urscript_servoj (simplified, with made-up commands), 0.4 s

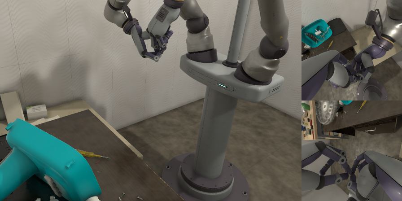R joints -14 45 74 39 76 34, 461 38 1000, -68 74 -4, 40 33 -85, 0, tips 17 42 113, 24 57 114, 6 32 81, -11 28 72. L joints -28 34 77 -8 68 33, 488 36 1026, -54 -23 -81, -84 10 53, 1, tips 17 -42 137, 23 -59 138, 5 -60 138, -11 -29 82. Camera 1171 747 1340, -58 -65 -49, -76 65 5
right: servoj([-0.2395, 0.7901, 1.2835, 0.6738, 1.3312, 0.5885])
right: rq_move(255)
right: set_thumb([0.017, 0.042, 0.113])
right: set_index([0.024, 0.057, 0.114])
right: set_middle([0.006, 0.032, 0.081])
right: set_ring([-0.011, 0.028, 0.072])
left: servoj([-0.4896, 0.5928, 1.3405, -0.1374, 1.1890, 0.5782])
left: rq_move(253)
left: set_thumb([0.017, -0.042, 0.137])
left: set_index([0.023, -0.059, 0.138])
left: set_middle([0.005, -0.060, 0.138])
left: set_ring([-0.011, -0.029, 0.082])

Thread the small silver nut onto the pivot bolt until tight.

right: set_thumb([0.017, 0.045, 0.110])
right: set_index([0.024, 0.054, 0.113])
right: set_middle([0.005, 0.032, 0.081])
left: servoj([-0.3808, 0.5869, 1.3029, 0.1682, 1.1478, -0.0216])
left: rq_move(254)
left: set_thumb([0.017, -0.050, 0.135])
left: set_index([0.023, -0.055, 0.136])
left: set_middle([0.005, -0.057, 0.136])
left: set_ring([-0.011, -0.027, 0.076])
